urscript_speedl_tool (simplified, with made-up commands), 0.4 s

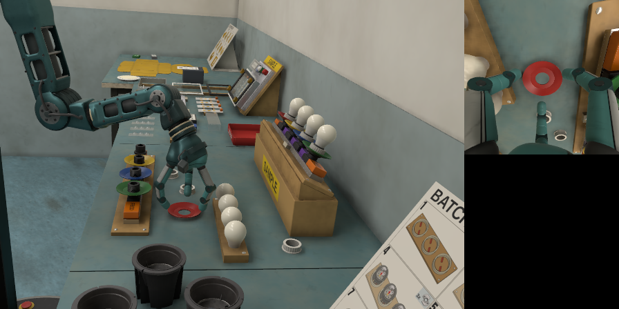R -76 483 988, 0 100 0, -86 0 51, 78, tips 0 -47 152, 41 24 152, -41 24 152. Base. Camera 1318, 2 34 94, 100 -7 0

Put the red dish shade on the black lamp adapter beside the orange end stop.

speedl(in_tool([0.002, 0.002, 0.028, 0.00, 0.00, -0.02]), a=5)
rq_move(120)
set_thumb([0.000, 0.000, 0.000])
set_index([0.000, 0.000, 0.000])
set_middle([0.000, 0.000, 0.000])
set_base([0.000, 0.000, 0.000])
